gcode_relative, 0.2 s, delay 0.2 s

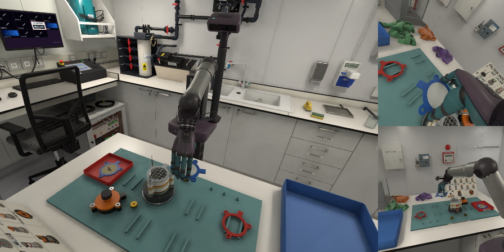R 611 271 210, -1 1 -100, 95 32 0, 86, tips 15 -3 125, 21 97 127, 4 98 126, -13 97 121, -27 97 106. Base. Camera 1087 473 661, -81 -35 -47, -43 90 6

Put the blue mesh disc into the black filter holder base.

G91 G1 X2.7 Y-32.7 Z-1.0 A0.5 B0.5 C17.4 S71.2
